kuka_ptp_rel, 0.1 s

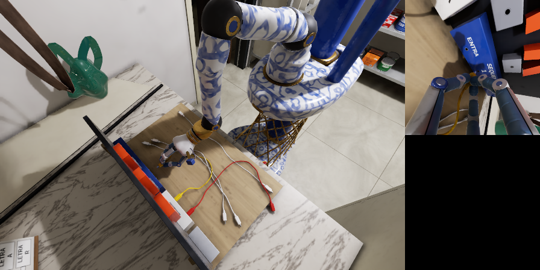R joints 8 60 9 116 11 -57 37, 648 -41 80, 86 -16 -49, 20 -77 60, 4, tips 0 -13 146, 3 2 142, -10 9 146. Torso joints 589. Base. Camera 678 315 772, -28 -44 -85, -79 61 -6

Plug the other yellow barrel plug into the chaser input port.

PTP_REL {A1 -0.86, A2 0.79, A3 -0.09, A4 -0.59, A5 -1.09, A6 -0.27, A7 -0.81}
GRIP(0.0)
SET_thumb({thumb_x 0.0, thumb_y -1.7, thumb_z 1.6})
SET_index({index_x 1.5, index_y 0.5, index_z 1.4})
SET_middle({middle_x -1.5, middle_y 0.9, middle_z 1.5})
